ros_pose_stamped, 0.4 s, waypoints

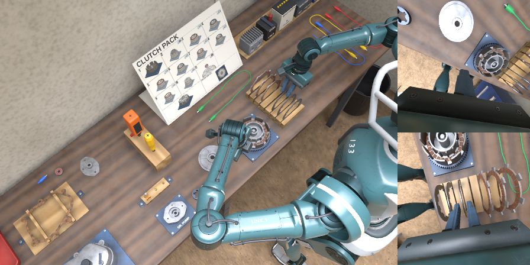R 442 -116 112, 1 27 -96, 100 -1 1, 16. L 382 192 145, -2 -20 -98, 32 -93 18, 0. Base. Camera 82 597 1328, 34 -27 -90, -68 -74 -4
right_pose: {position: {x: 0.4424, y: -0.1159, z: 0.1124}, orientation: {x: -0.704, y: -0.698, z: -0.099, w: 0.091}}
right_gripper: {position: 0.0164}
left_pose: {position: {x: 0.3824, y: 0.1918, z: 0.1446}, orientation: {x: 0.982, y: 0.161, z: -0.028, w: 0.096}}
left_gripper: {position: 0.0000}
base: {forward: 0.0000, left: 0.0000, turn_left: 0.000}

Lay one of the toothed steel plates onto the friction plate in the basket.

right_pose: {position: {x: 0.4422, y: -0.1159, z: 0.1135}, orientation: {x: -0.704, y: -0.698, z: -0.099, w: 0.092}}
right_gripper: {position: 0.0004}
left_pose: {position: {x: 0.3824, y: 0.1919, z: 0.1445}, orientation: {x: 0.982, y: 0.161, z: -0.028, w: 0.096}}
left_gripper: {position: 0.0004}
